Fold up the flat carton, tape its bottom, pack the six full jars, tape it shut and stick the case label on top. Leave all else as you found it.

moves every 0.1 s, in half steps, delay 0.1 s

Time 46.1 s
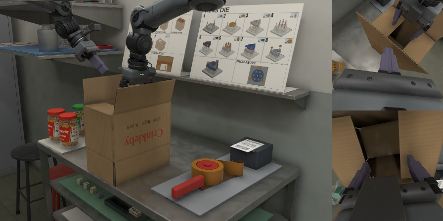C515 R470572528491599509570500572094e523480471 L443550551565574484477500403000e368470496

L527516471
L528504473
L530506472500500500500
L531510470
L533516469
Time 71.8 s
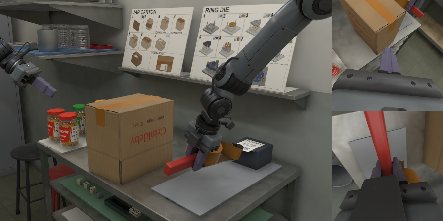C515 R518606474478595521434469569027e572484423 L405559513579562497496500400000e311476461

R522546536478500473500
R517552536482500477500
R514558529486500482500
R507560512492500490500
R502556504498500496525
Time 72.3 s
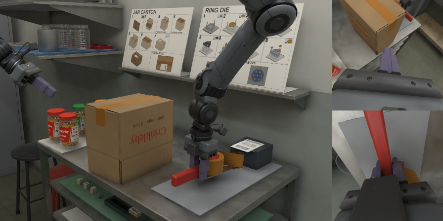C515 R524621484498600501430498572027e554494443 L405559513579562497496500400000e311477461

R502534499
hold
hold
hold
hold
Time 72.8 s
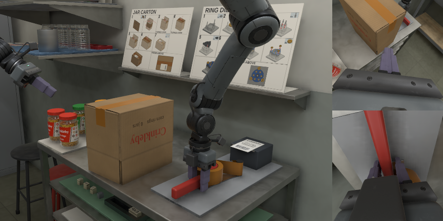C515 R524628484500600500430500572045e548499445 L405559513579562497496500400000e311476461

hold
hold
R500456500
R500414500501500502510
R500402504504498505500
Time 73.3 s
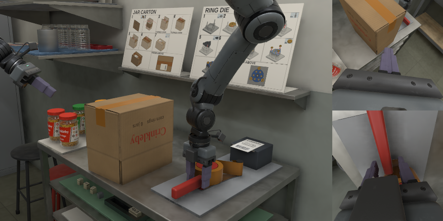C515 R524619484499600501430499572052e554494443 L405559513579562497496500400000e311476461

R488412503506496508500e551446481
R476422506509494516500e546450476
R472428510512490523500
R469434509516488528500
R467436509517488530500
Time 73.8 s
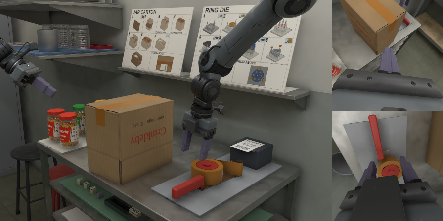C515 R518597486482598511427480565062e568481435 L405559513579562497496500400000e311477461

R467438509517488530500
R466436512519490529500
R465436510517490530500
R465436510517488530500
R465438510519488529500
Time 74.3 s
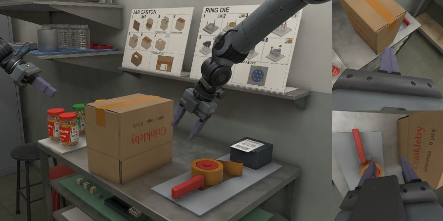C515 R509581489457588522430452553062e574476425 L405559513579562497496500400000e311477461

R466440508518490527500
R464446508516488528500
R463452511517488530500
R461462510517490530500e501502493
R460470508517490530500e497506503
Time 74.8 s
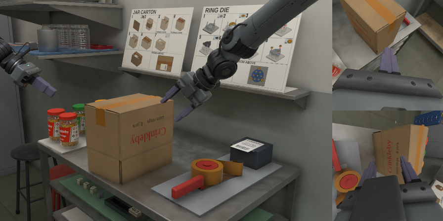C515 R498565492431566529443425534062e578474418 L405559513579562497496500400000e311476461

R457478512519488529500e492518508
R457482512519488529500
R454484510519488529500
R456486510518490527500
R456486510516490528500
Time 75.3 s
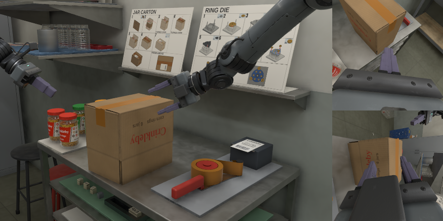C515 R486559495413539530464408513062e574481421 L405559513579562497496500400000e311476461

R458484509517488530500
R458484509519488529500
R457486507519490529500
R458484509517490530500
R462486507515490526500
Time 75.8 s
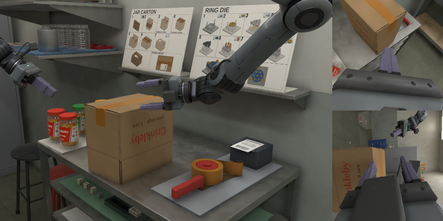C515 R476556497404511525488401496062e568490425 L405559513579562497496500400000e311476461

R478490505511494515500
R494498500
hold
hold
B501501499
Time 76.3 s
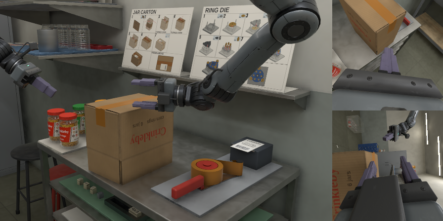C515 R472554498402500521498401490062e563496428 L405559513579562497496500400000e311476461

B503505492
B508512480
B514520466
B520526454
B524532443
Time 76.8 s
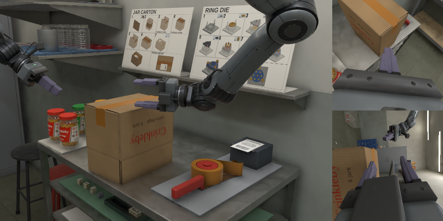C515 R474554500404500529497401490062e561496424 L409559520578562491489500401000e311476473

B528536435
B530539431
B530540429
B530539430
B528536434
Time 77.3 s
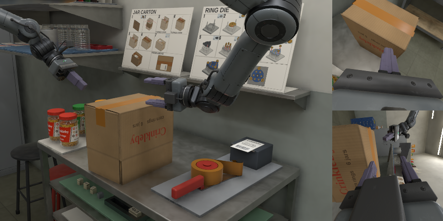C515 R484554508416500555494401491062e545496409 L428559546572562469461500408000e321476531

B525532442
B521527451
B516521463
B510514476
B504506490
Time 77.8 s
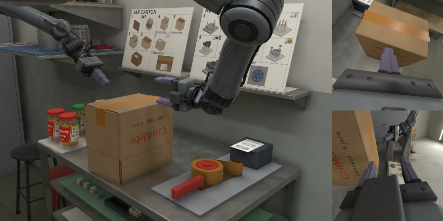C515 R492554511426500568493401492062e536496404 L442559558566562458446500416000e334476559

hold
hold
hold
hold
hold
R500508500e500508500 L500508500e500508500
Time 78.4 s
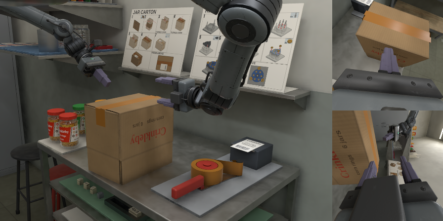C515 R492554511427500568493401493062e535496404 L443559558566562457446500416000e335476562

R500524500e500524500 L500524500e500524500
R500540500e498538501 L499540498e500538500
R500548500e497546503 L499548498e503544501
R500548500e497546503 L501548502e503544501
R500544500e500542500 L501542502e502542499
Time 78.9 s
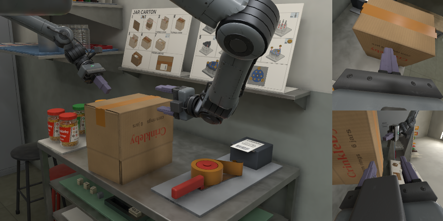C515 R492564511427500568493401493062e534506404 L442568558566562457446500416000e336486562

R500536500e501538497 L500536500e498540501
R500526500e504532494 L500526500e496534500
hold
hold
hold
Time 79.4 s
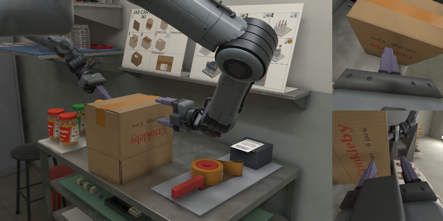C515 R492570511427500568493401492062e535513403 L443575558566562457446500416000e335493562

L499504498
hold
R498508501 L499506498
R494538500 L500524494
R487566501500498500500 L497544488500498500500
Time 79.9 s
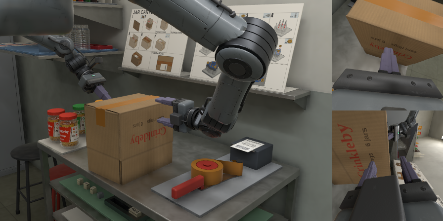C515 R492572511427500568493401492062e533515405 L443576558566562457446500416000e336494562

R484576503 L496552484
R484578504500498500500 L499556483
R481582512 L512566482
R478578520 L520574481
R476556521 L522558480
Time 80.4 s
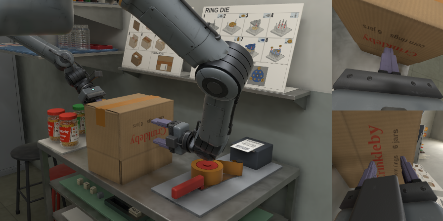C515 R487594513426500567493401492062e522529417 L444593553566561457446500416000e342503561

R479532517 L521532483
R487514514 L516514487
R489504511 L511502491
R493496505 L506494493
R498484501497500503500 L503484497
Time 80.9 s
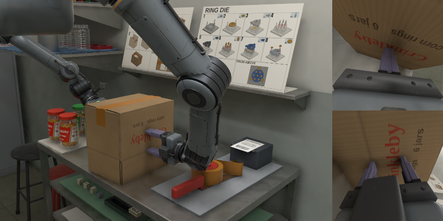C515 R483600517426500567493401492062e517532421 L448599549566562458446500416000e345507560

R497466503488500512500 L503468497
R497452503478500520500 L504454498
R497450503473500524500 L504452498
R497456503474500526500 L504458498
R497464503474500526500 L502464499
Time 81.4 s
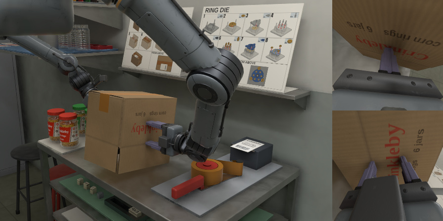C515 R483591517426501567508401510062e524527415 L448590549566562458447500415000e341501561

R497468503474500526500 L503470501
R498474505472500527500 L503476501
R497478503472500527500 L504480500
R497482503474500526500 L504484500500502500500
R498486505474502526500 L504488500
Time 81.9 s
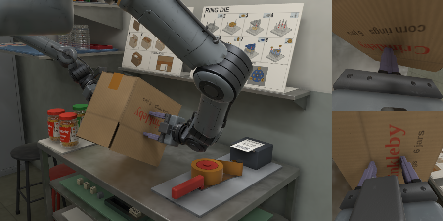C515 R483584517426501568531412535062e526525411 L448583550566562458447500415000e340499562

R498490505474502526500 L503490501499502498500
R497494503474500526500 L503494501
R497496503474500526500
R498498505474502526500 L504500500500502500500
R498500505474502526500 L504502500
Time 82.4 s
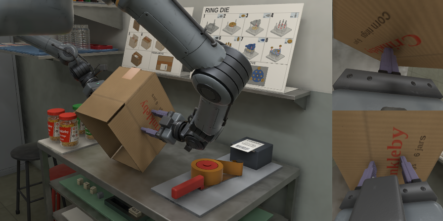C515 R483583518427501568549431553062e525526410 L448582551566562457446500416000e340498562

R498500505474500526500 L504502500
R498498505474500526500 L504502500
R496498506474502526500 L503500503499502498500
R495500504474502526500 L503500501
R495500504477500527500 L504502500500502500500
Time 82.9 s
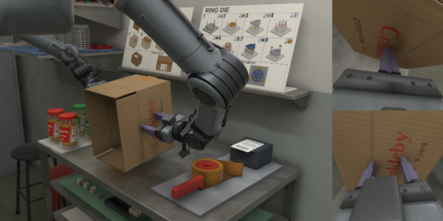C515 R483584519428501569565464567062e522529409 L449583552566562456445500417000e341499562

R498498505477500527500 L504502500
R498498505474502526500 L504500500
R496500506474502526500 L503500501
R496500506474500526500 L503500501
R498498505474500526500 L505500502500502500500
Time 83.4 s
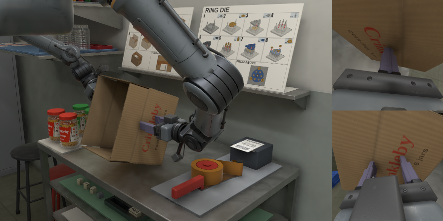C515 R483585519429500570570499571062e520531409 L449583553565562456444500417000e342499562

R497498503474500526500e498504501 L504500500
R495500504474500526500 L504500498
R495500504473502529500 L502500499499502498500
R495500504473502529500 L504500500
R495500504474500526500 L504500500
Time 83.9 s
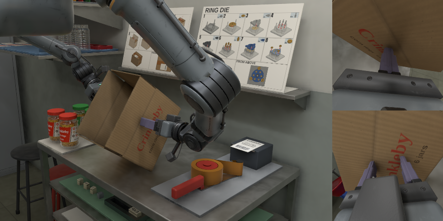C515 R483584520429500571567530568061e519532409 L449584554565562455443500418000e343499563

R495500504474500526500 L504498500500502500500
R496498506474500526500 L504496500
R498498505474500526500 L504498500
R498498505475502528500 L504502500
R497504503475502528500 L504506500497502499500
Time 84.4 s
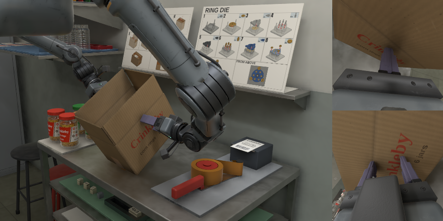C515 R483585521430500571555564554062e516535409 L449584555564562455443500418000e344499563

R495508504474500526500 L504510498
R498510505474500526500 L504514498
R497516503477500527500 L503518497
R496520502477500527500 L500522496
R497524503475500528500 L501526497
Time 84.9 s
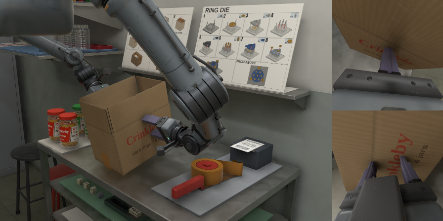C515 R483589521430500572535587534062e513537412 L450588555564561454442500419000e346502563

R497530503475500528500 L503534497
R497536503474500526500 L503540497
R497542503474500526500 L503546497
R497542503478500525500 L504544498
R497532503487500514500 L503532497
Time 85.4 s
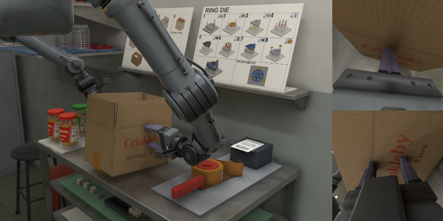C515 R483599521430500572511599511062e509538423 L450598555564561454442499419000e351507561

R497518503 L501520497
hold
hold
hold
hold
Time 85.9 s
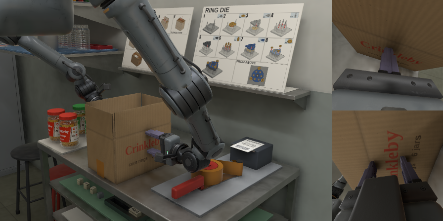C515 R483603521430500572507599507062e508538426 L450602555564561454442499419000e352508561

R504502494 L495498504
R512496486 L488492512
R523472477 L477470523
R526448474501498497533 L476448532501498502540
R522450480503494488500 L482452549501488508540
